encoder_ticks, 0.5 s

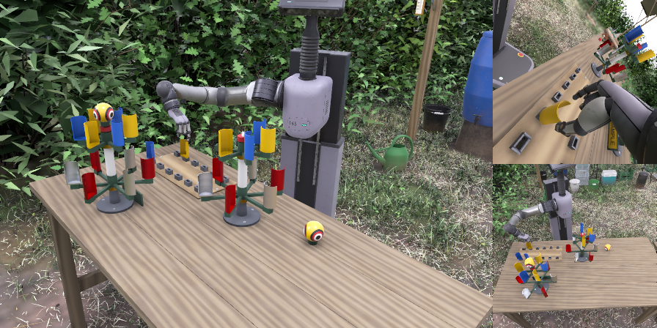R joints 122 122 75 103 -66 -100 -77, 253 -438 112, 0 0 -100, 40 92 0, 35, tips 13 6 104, 13 72 106, 6 37 63, -8 34 56. Torso joints 674. Base. Camera 1550 430 686, -83 -38 -41, -42 91 2
3441,3437,2904,3214,1293,905,1172,35,13,6,104,13,72,106,6,37,63,-8,34,56,674,0,0,2048

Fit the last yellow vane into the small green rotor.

3435,3446,2866,3213,1280,939,1145,25,13,14,104,13,64,106,6,37,63,-8,34,55,674,0,0,2048
